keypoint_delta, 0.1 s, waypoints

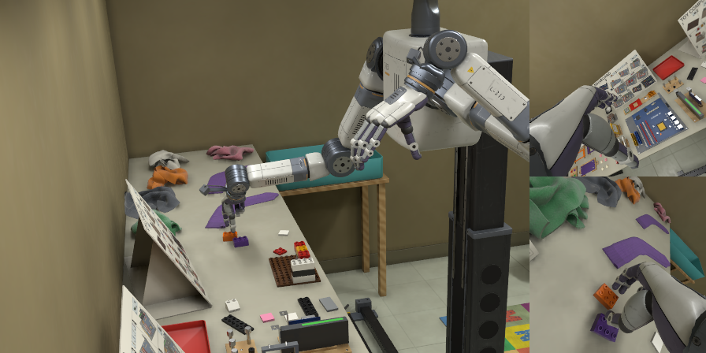R -173 892 2026, 0 100 -1, -24 1 97, 38, tips 15 20 124, 23 73 125, 6 74 125, -10 40 66, -21 39 60. L 203 411 1206, 0 100 0, 99 0 17, 96, tips 15 12 123, 21 -106 124, 4 -106 125, -13 -107 122, -28 -104 102. Base. Camera 948, -2 34 94, 100 7 0

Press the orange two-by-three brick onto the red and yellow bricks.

R487506513488501495512500508t500500500i500500500m500500500r500501500l500500500 L500501500 B500500500
